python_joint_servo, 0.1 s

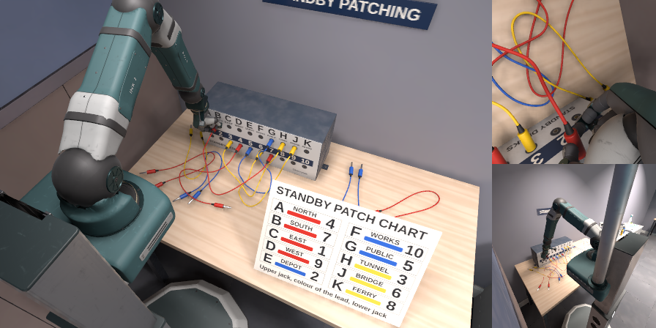R joints -11 56 102 0 -96, 597 68 132, 46 -52 -72, -2 81 -59, 2, tips 18 35 106, 19 58 108, 7 45 63. Torso joints 792. Base. Camera -149 -433 963, 58 30 -76, 42 -91 -5
arm.servo_j([-0.190, 0.986, 1.785, 0.003, -1.680])
arm.gripper.move(0.002)
arm.move_thumb(0.018, 0.035, 0.106)
arm.move_index(0.019, 0.058, 0.108)
arm.move_middle(0.007, 0.045, 0.063)
torso.move(0.792)
base.move(0.000, 0.000, 0.000)

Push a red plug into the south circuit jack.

arm.servo_j([-0.192, 0.989, 1.788, -0.039, -1.699])
arm.gripper.move(0.000)
arm.move_thumb(0.020, 0.056, 0.094)
arm.move_index(0.022, 0.039, 0.094)
